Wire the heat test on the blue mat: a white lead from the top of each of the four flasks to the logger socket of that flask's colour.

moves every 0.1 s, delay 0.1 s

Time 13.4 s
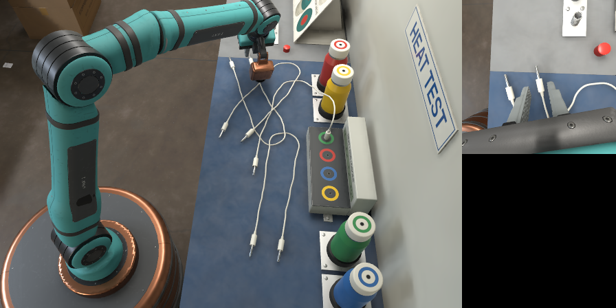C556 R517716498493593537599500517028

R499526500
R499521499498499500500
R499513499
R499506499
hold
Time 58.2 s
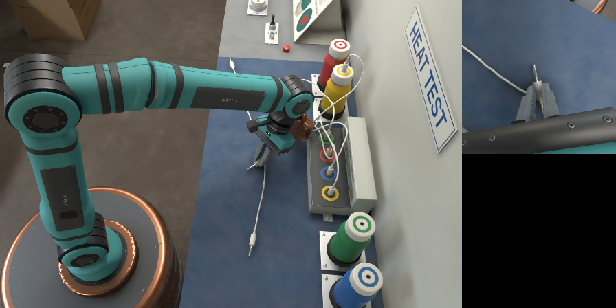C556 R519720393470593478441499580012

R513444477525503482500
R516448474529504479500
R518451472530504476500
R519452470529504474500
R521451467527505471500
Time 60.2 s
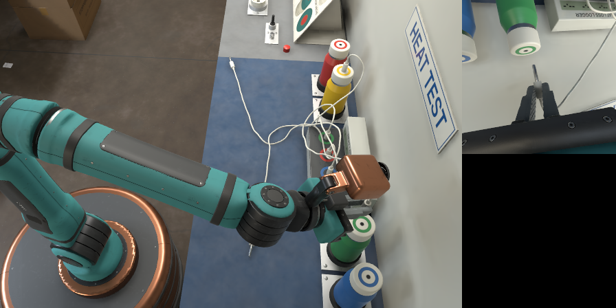C556 R567666329588540525473500596012

R502506499
hold
hold
hold
hold
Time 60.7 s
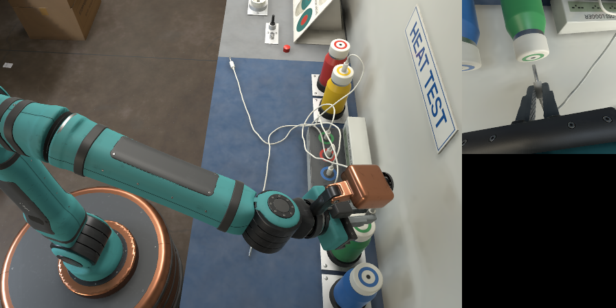C556 R568668328589540524474500597012

hold
R499499502
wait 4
R499501501500500499500
R499504501
R499507501
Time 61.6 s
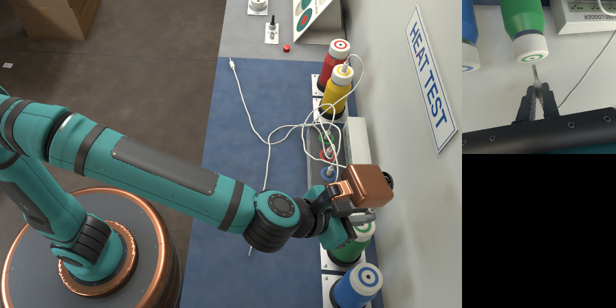C556 R568669329589539524474500597012

R499508501
R499509501
R499509501
R499510500
R499511500
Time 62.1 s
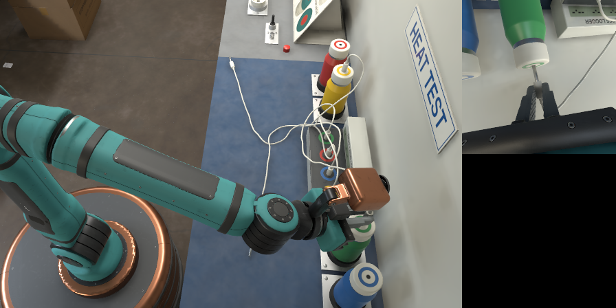C556 R568672329589539524474500597012

R499512501
R499511501
R499513501
R499513501
R499514501
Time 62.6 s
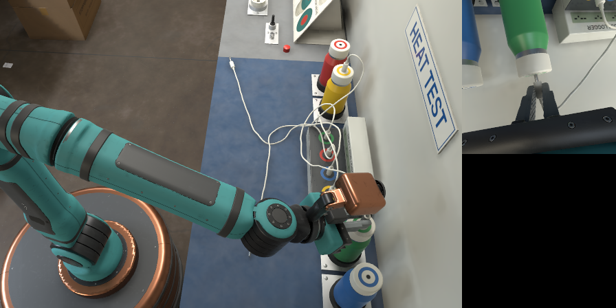C556 R568676329590538524474500597012

R500517501
hold
hold
hold
R500507501
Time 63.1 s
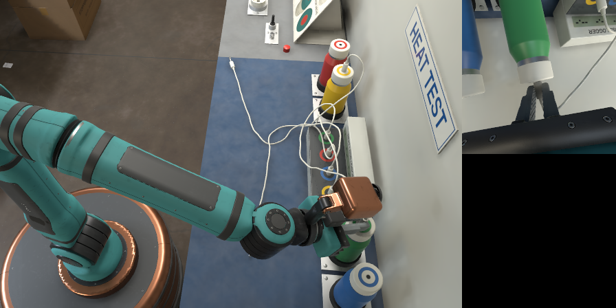C556 R568679329590537524474500597012

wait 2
R500502501
R500498501
R500497501
hold
R499498501
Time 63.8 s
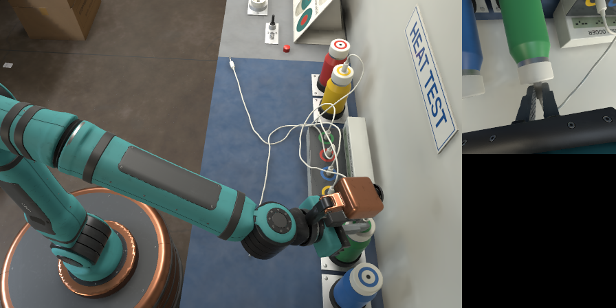C556 R568679329589539524474500597012

R499499501500500500517
hold
hold
hold
hold
hold
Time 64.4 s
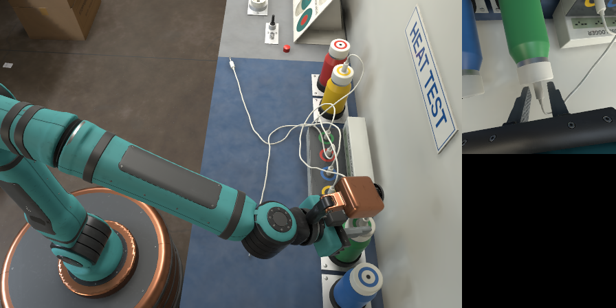C556 R568679329589539524474500597029

R485494497
R470490494498499501500
R453493496492493504500
R445501500485486509500
R447514506479480515500
R452524509476477519505
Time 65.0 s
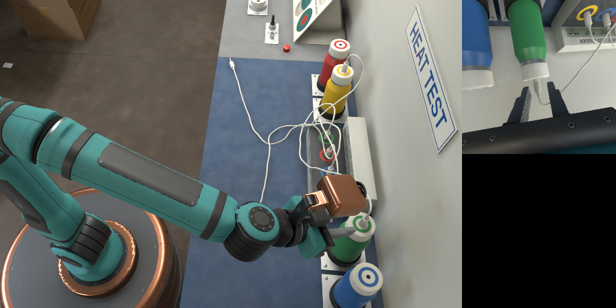C556 R555678328585546527466507594029

R457529511474476522500
R460531512474476524507
R463531511474477526500
R464530509473479526505
R466529507473480526500
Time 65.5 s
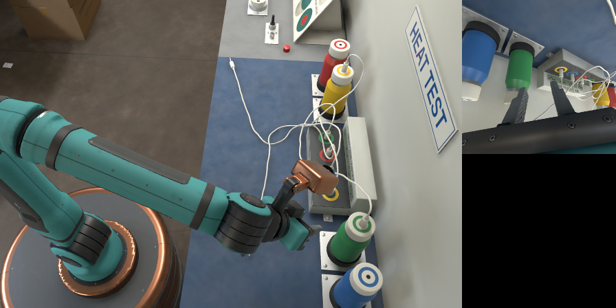C556 R539689332558576529435521573045

R466528506472481526505
R468527505472482526500
R469525504471483526505
R470524503471485525500
R471523503470485524500
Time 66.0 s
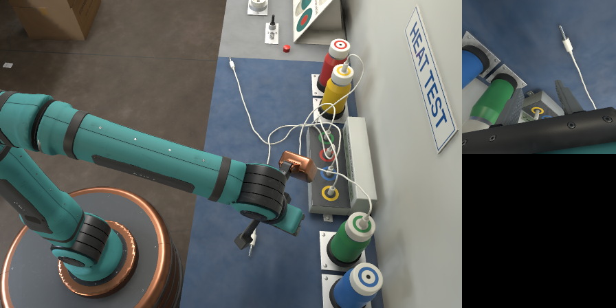C556 R527700335523597506413517547055

R471522503469486523500
R472521503470487522500
R473520503474489519500
R475519504479491515500
R482514504487494510500
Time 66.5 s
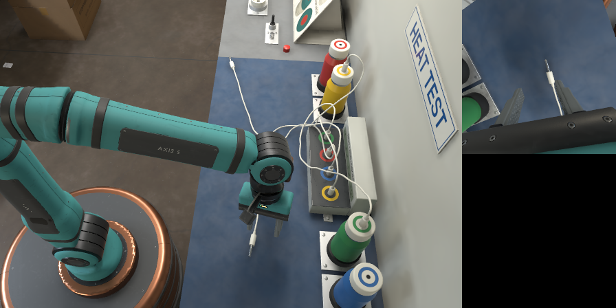C556 R516709336496595470404504527055

hold
R495502501
hold
hold
hold
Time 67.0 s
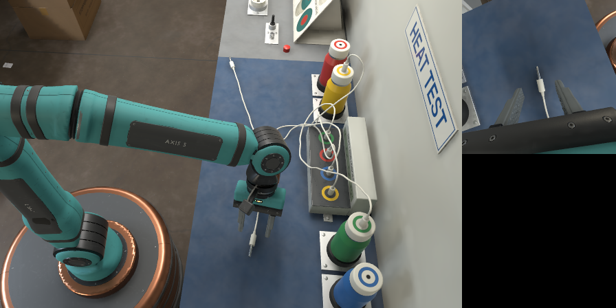C556 R513712336491592462403500522055

R499509500500500500473
R499519500
R499527500
R499529500
R499526500500499499500
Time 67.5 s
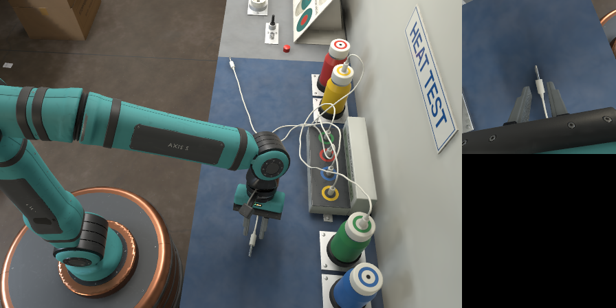C556 R513719336491592462403500523028

R499522500
R499514500
R499507500
hold
R499499500500500500472
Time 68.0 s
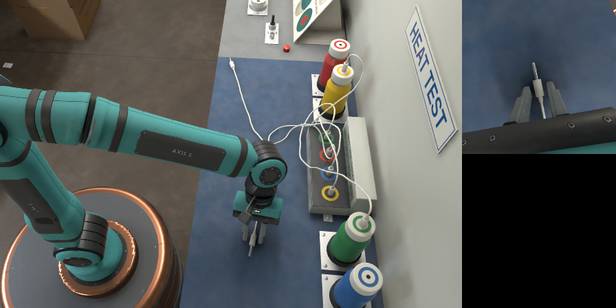C556 R513725336492592462402500522028

R499499500
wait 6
R500499499
hold
hold
R500482499501501498500
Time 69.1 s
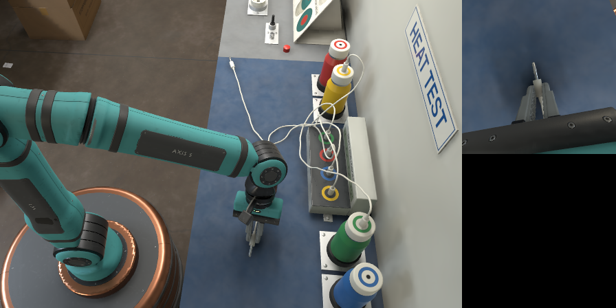C556 R513725336492592462402500522012

R502465498503502496500
R506448495510506488500
R512442492517511481500
R517442489524516475500
R521445487527518472500
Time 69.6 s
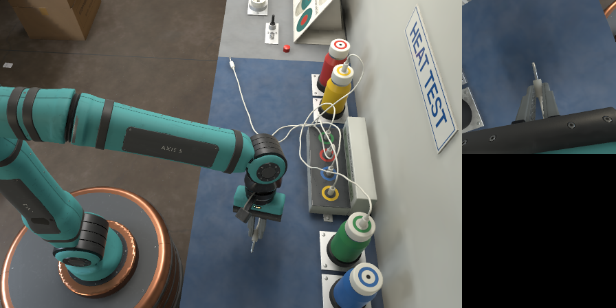C556 R515710335501596472405509529012

R523447485528519470500
R524446483528520469500
R525445481527520469500
R528444479527521469500
R532444476526521468500
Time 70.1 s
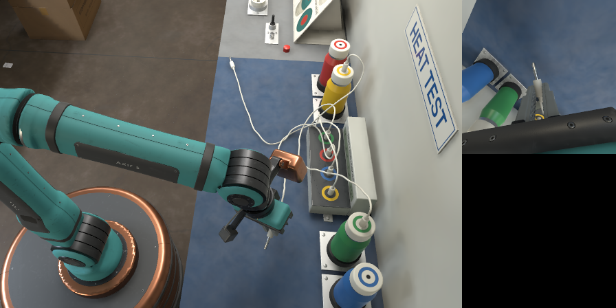C556 R524690329536593504424527559012

R536444473526522468500
R541446469526523469500
R546449466527524470500
R553455462528526471500
R558461459529527473500
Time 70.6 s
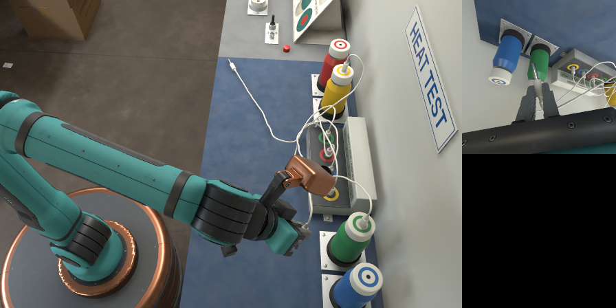C556 R539670318573567516458525587012

R563473456527525477500
R564488457523522482500
R554507466516515488500
R538521479
R521522491
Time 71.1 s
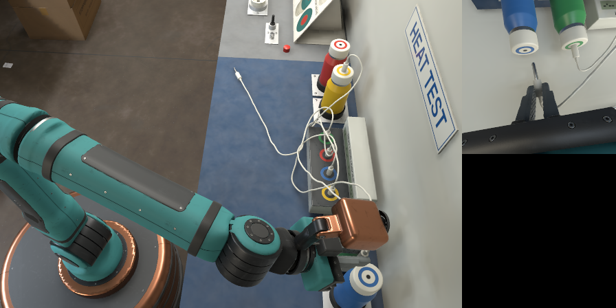C556 R562663302591541509489502599012

hold
hold
hold
hold
hold
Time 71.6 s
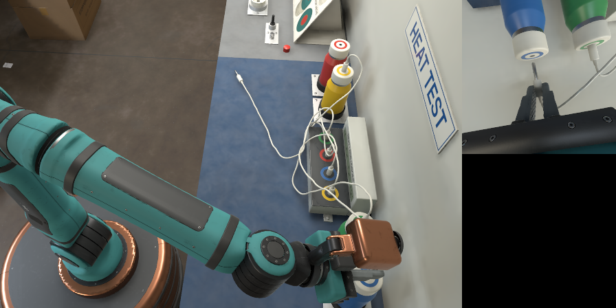C556 R566668301592539508491501600012

hold
hold
R499499501
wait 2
R500501502
R500504502501501501500
R500506502
R500508501
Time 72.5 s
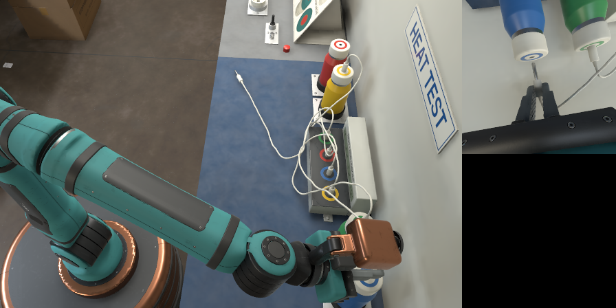C556 R566669301591540508491500600012

R499509500
R499510500
R499510500
R499511501
R499511501
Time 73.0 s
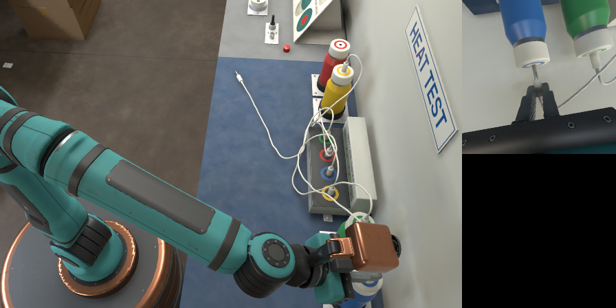C556 R566673301591540508492500600012

R499511501
R499512501
R499512501
R499513501
R499514501
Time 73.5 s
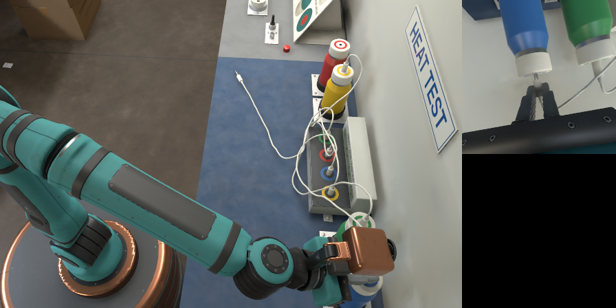C556 R566676301592539508492500600012

R499511501
hold
hold
hold
R499501502
R499498502
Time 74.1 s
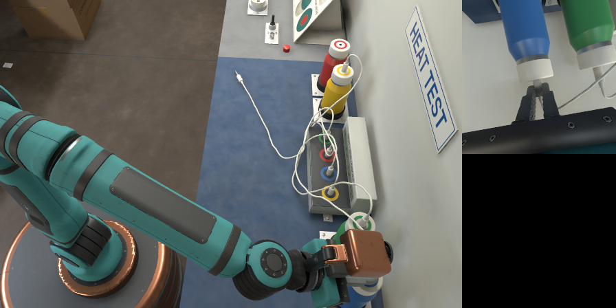C556 R566678301592539508492500600012

R499497502
hold
hold
R499498501500500500517
hold
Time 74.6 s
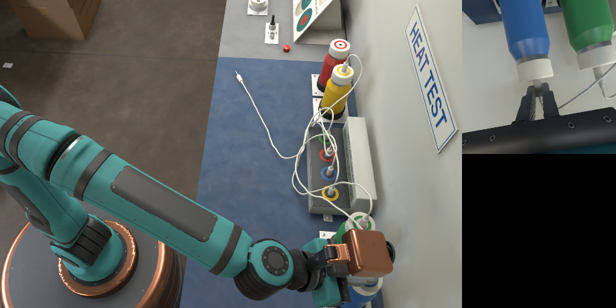C556 R566678301591540508492500600027

R499499501
hold
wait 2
R483493501
R468488505501499500500
R455487522504498501500
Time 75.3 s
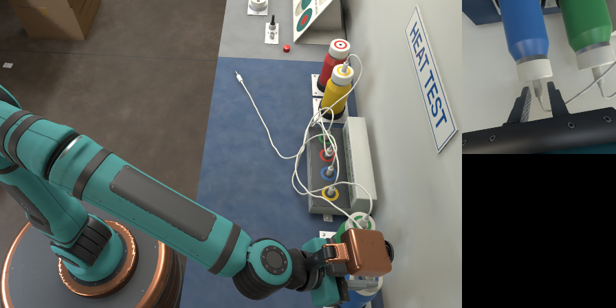C556 R563677302591540508492500600029

R453492543509497503500
R460502565517497506500
R468509578524496510503
R473513585529496514500
R476516588531497518503
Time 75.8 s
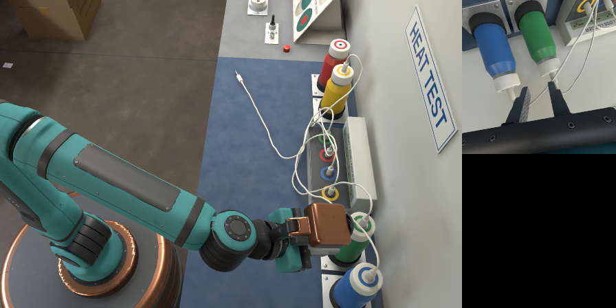C556 R549677324587544521489477597032

R476516589532498521500
R476517589531498523500
R475517589529498525500
R475517589527499527505
R474518588525500530500
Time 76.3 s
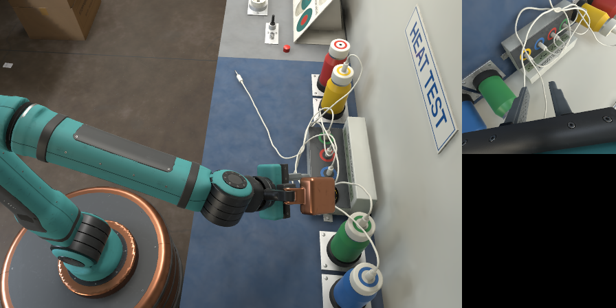C556 R540684358572555542500439579040

R474518588523501532500
R474518587520502533500
R474518587517503534505
R474518587514503535500
R474518586511504536500
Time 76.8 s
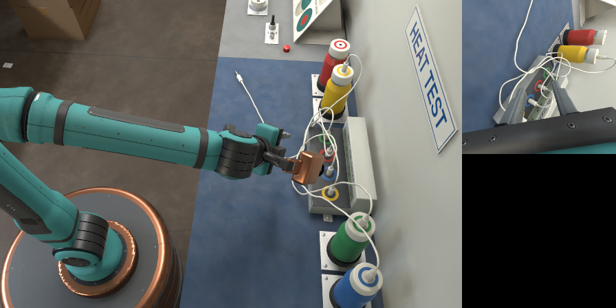C556 R531691392548567557532427560045

R473519585507506536500
R473519584504507536505
R473519584500508535500
R474519584498510535500
R474519583494511534500
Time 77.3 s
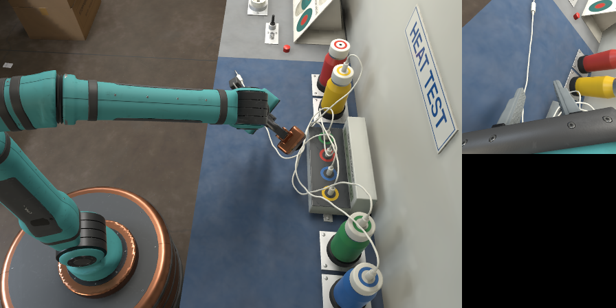C556 R521699424519579558568447550050

R474520582492513532505
R475519582489514530500
R475519582487514527500
R476519581486512523500
R477518579487510518500
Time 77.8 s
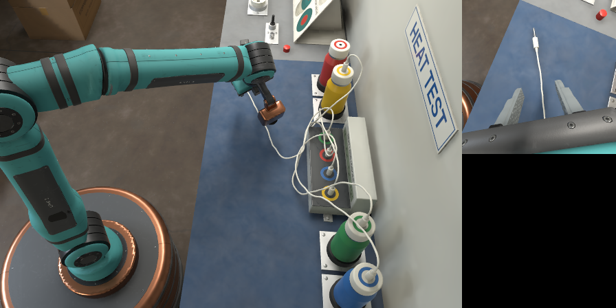C556 R512707455495589545590485540055

R479516572490505513500
R482513561493502508500
R488508541
R493504522
R497500508500499501500
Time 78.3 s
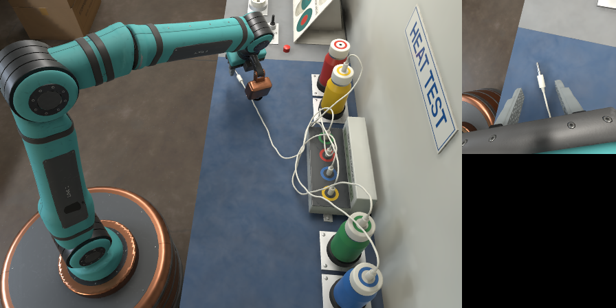C556 R506712477486592536593500537055

hold
hold
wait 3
R499499499
R499499498
hold
